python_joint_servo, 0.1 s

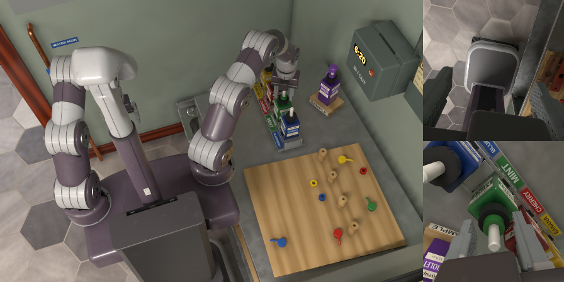R joints 50 45 21 77 0 38 162, 360 -546 176, 0 0 -100, 54 84 0, 45. L joints -22 29 19 104 0 28 22, 411 47 217, 0 0 -100, 0 -100 0, 94. Torso joints 824. Base. Camera -597 -76 1511, 54 -10 -84, -29 -95 -8
right.servo_j([0.874, 0.785, 0.359, 1.341, 0.002, 0.656, 2.834])
right.gripper.move(0.045)
left.servo_j([-0.382, 0.512, 0.336, 1.808, 0.000, 0.486, 0.382])
left.gripper.move(0.094)
torso.move(0.824)
base.move(0.000, 0.000, 0.000)

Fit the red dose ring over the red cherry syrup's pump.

right.servo_j([0.888, 0.705, 0.357, 1.394, 0.002, 0.685, 2.785])
left.servo_j([-0.382, 0.511, 0.337, 1.810, 0.000, 0.484, 0.382])
